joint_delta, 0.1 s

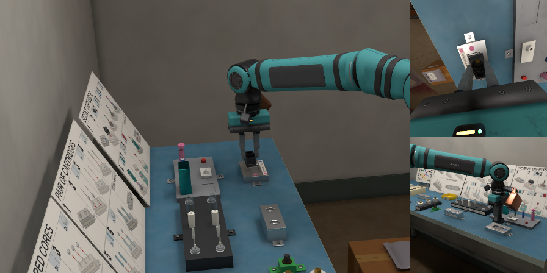R joints 37 21 81 0 79 40, 698 -485 69, 0 1 -100, 98 21 0, 25. Camera 542 1269 818, 15 -92 -37, -99 -13 -6

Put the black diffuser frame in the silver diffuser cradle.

R507500514498486494497
